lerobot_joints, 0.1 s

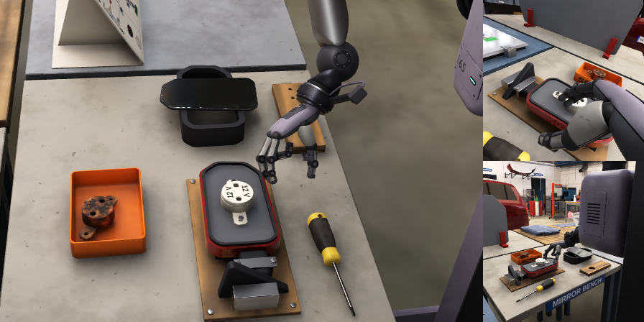R joints 115 39 21 137 -20 42 -9, 370 -24 110, -2 58 -81, 100 8 3, 54, tips 13 7 105, 20 73 106, 5 74 106, -8 34 55. Torso joints 810. Base. Camera 665 871 969, -17 -73 -67, -98 18 6
{"j1.pos": 114.6, "j2.pos": 39.1, "j3.pos": 21.4, "j4.pos": 137.2, "j5.pos": -19.5, "j6.pos": 42.1, "j7.pos": -9.3, "grip.pos": 67, "thumb_x.pos": 12.6, "thumb_y.pos": 7.3, "thumb_z.pos": 104.6, "index_x.pos": 19.7, "index_y.pos": 73.4, "index_z.pos": 105.7, "middle_x.pos": 5.0, "middle_y.pos": 73.7, "middle_z.pos": 105.6, "ring_x.pos": -8.3, "ring_y.pos": 33.7, "ring_z.pos": 55.1, "t1.pos": 810.0, "forward.pos": 0.0, "left.pos": 0.0, "turn_left.pos": 0.0}

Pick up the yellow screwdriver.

{"j1.pos": 88.7, "j2.pos": 48.2, "j3.pos": 28.2, "j4.pos": 131.8, "j5.pos": -52.7, "j6.pos": 46.9, "j7.pos": 10.0, "grip.pos": 62, "thumb_x.pos": 12.6, "thumb_y.pos": 8.3, "thumb_z.pos": 104.6, "index_x.pos": 19.7, "index_y.pos": 74.4, "index_z.pos": 105.7, "middle_x.pos": 5.0, "middle_y.pos": 71.8, "middle_z.pos": 105.6, "ring_x.pos": -8.3, "ring_y.pos": 33.7, "ring_z.pos": 56.0, "t1.pos": 810.5, "forward.pos": 0.0, "left.pos": 0.0, "turn_left.pos": 0.0}
